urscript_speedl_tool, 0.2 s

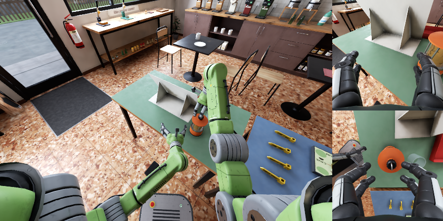R 210 535 446, 0 100 -1, 61 1 79, 68, tips 18 -45 147, 18 39 147, -18 39 147, -18 -39 146. L 47 639 397, -1 37 93, 99 11 -3, 126, tips 18 74 147, 18 -74 147, -18 -74 147, -18 74 147. Base. Camera 772, 0 76 65, 100 0 0

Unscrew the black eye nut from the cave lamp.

speedl(in_tool([-0.012, 0.027, 0.000, 0.00, 0.01, 0.16]), a=5) # right
rq_move(103) # right
set_thumb([0.000, -0.021, 0.003]) # right
set_index([0.000, 0.049, 0.006]) # right
set_middle([0.000, 0.049, 0.006]) # right
set_ring([0.000, -0.045, 0.005]) # right
speedl(in_tool([0.022, 0.299, -0.123, -0.82, 0.49, 0.01]), a=5) # left
rq_move(0) # left
set_thumb([0.000, 0.000, 0.000]) # left
set_index([0.000, 0.000, 0.000]) # left
set_middle([0.000, 0.000, 0.000]) # left
set_ring([0.000, 0.000, 0.000]) # left
set_base([0.000, 0.000, 0.00])
